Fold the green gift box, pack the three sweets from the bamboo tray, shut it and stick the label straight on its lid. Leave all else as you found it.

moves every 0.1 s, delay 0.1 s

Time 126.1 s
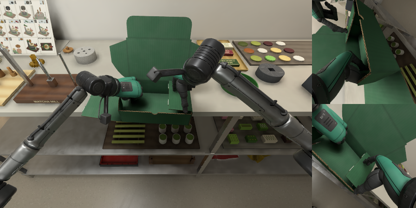C548 R524595337511599496485505599092t515494625i524601626m507602625r490540567l479539560e591580277 L480615355490586551403502477000t507467624i520456623m507455621r490456555l478459551e413592263 E500541

Rt500499500i499500500m500498500
R502501504499492496500t500506500i500494500m500493500
R505500508497481491500t500512500i500488500m500487500
R507501509500472489500i500488500m500487500
R508503507505468491500t500510499i500487500m500488500
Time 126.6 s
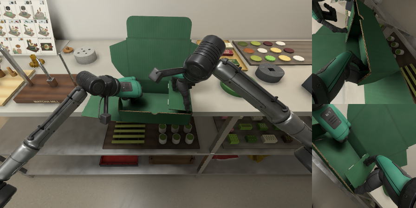C548 R525594339519598497468509594077t515502625i524595625m507592625r490540567l479539560e593577278 L480615355490586551403502477000t507468624i520456623m507455621r490456555l478459551e413592263 E500541

R508506506512469497500t500502500i500497500m500498500r500500499
R508509506517473504500t500512500i500492501m500494500r500500498l500500499
R506512507519480510500t501523498i499487500m500489498r500500497l500500497e537501462
R504512508519487513500t502533494i499482499m499483497r500500497
R502511509516493513500t500496500i500497500m500501501r500500499l501500500
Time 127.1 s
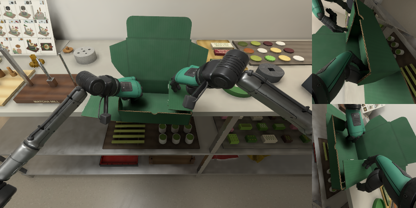C548 R528596343514595529431488571052t515516624i523584626m506581625r490540565l479539558e606576267 L480615355490586551403502477000t507467624i520456623m507455621r490456555l478459551e413592263 E500541

R499511510513495511500t503489501i501503500r500500502l500500502
R497513508510488508500t505485502i501507500
R499517504508476506500t506488502i501505500m500503500
R502518503507473505500t508490502l500500501
R504519504506476505500t510491502i501502500
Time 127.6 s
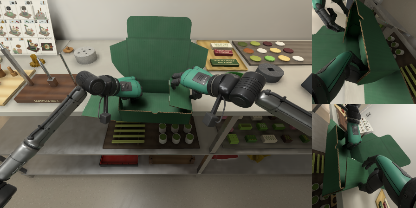C548 R527595345486585551418461543052t509515623i524583625m506582625r490540566l479539559e618569257 L480615356491586551403503477000t507467624i520456623m507455621r490456555l478459551e413592264 E500541

R502519503505479504500t511488502e505491498
R501519505504484504500t512487502i501500500e499505498
R498519505501490503500t511485502i500499500
Rt511483501i500498500
Rt511482501
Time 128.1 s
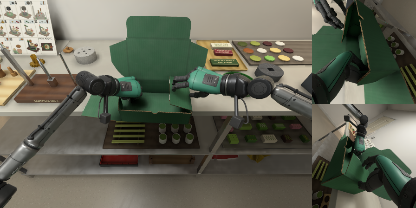C548 R528594344471580552411457517050t513518624i524584625m506582625r490540566l478539560e620565256 L480614356490586551403503477000t507467624i520456623m507455621r490456555l478459551e413592264 E500541

Rt511481501i500498500
Rt511480500
Rt511479500i499499500
R497516506t512478500
R499507507498498503500t512478500
R502501507499497503500t511478500
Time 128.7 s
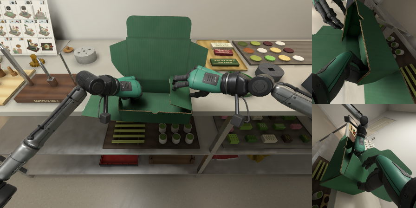C548 R528594344470581551411457516052t516515624i523582625m506582625r490540566l478539560e620565256 L480614355491586551403503477000t507467624i520456623m507455621r490456555l478459551e413592263 E500541

R505501505t509481499
R505499502t494507500
R503505501t490515500
R501510502t491515500i501499500
R500512502
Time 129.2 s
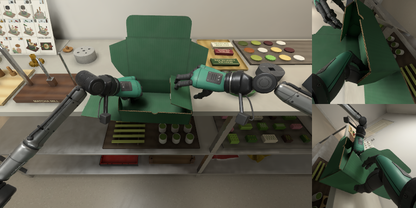C549 R529594345467580550412455514061t517506624i523583625m506582625r490540566l478539560e619566255 L480614355490586551403502477000t507467624i520456623m507455621r490456555l478459551e413592263 E500541

R498512502t499504500
R495510502
R494508502i500498500
R496505502
Ri500499501
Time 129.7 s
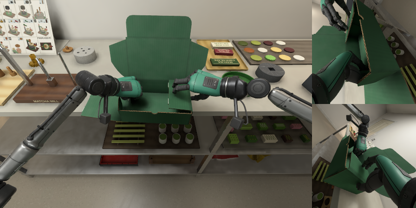C549 R528599345467580550412455514056t515511624i524581625m506582625r490540566l478539560e618568255 L480614355490586551403502477000t507467624i520456623m507455621r490456555l478459551e413592262 E500541

hold
hold
hold
R500509502497500490500t501501500i500495499m500495500
R501515502495500480500t501500500
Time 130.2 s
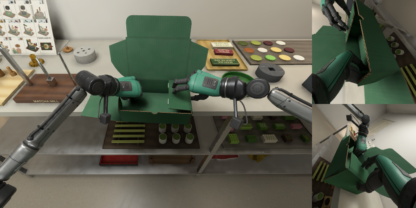C549 R528600345471582549410459515055t515511624i523581626m506581625r490540566l478539560e618567256 L480614355490586551403502477000t507467624i520456623m507455621r490456555l478459551e413592263 E500541

R500517502495500475500m500495500
R500517502496501476500i500501500m500495500
R500513502498502480500m500495500
R500509502499502485500t500501500i501500500m501500500
R500507502500502488500t500509500i500495500m500497500r500500499l500500499
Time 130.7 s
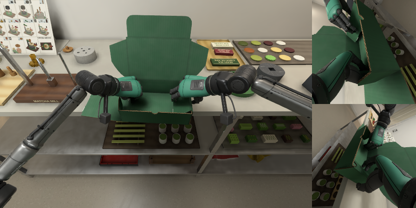C549 R529607345504589545402495518052t515511624i523581625m506575625r490540566l478539560e613566266 L480614355490586551403502477000t507467624i520456623m507455621r490456555l478459551e413592263 E500541

R500507502500502491500m500498500r500500498l500500498
R500505502m500497499
R501503502499501499500m500498499r500501498l501500498
R502502502500502500500t500505499i500495499m500494499
R502501502500502501500
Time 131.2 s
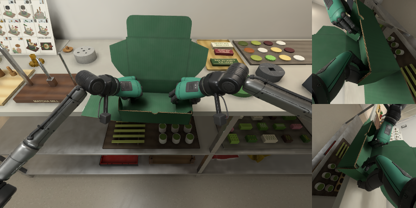C549 R530608345512589544402503521041t515519624i523577625m506574625r490541563l479539557e612566267 L480614355490586551403502477000t507467624i520456623m507455621r490456555l478459551e413592263 E500541

R502501502i500495499
R503501502500501501500t500503500i500496500m500495499
R503501502500501501500i500496500m500495499
R502501502500501501500t500503500i500496500m500495499
R502501502500502501500i500496500m500494500
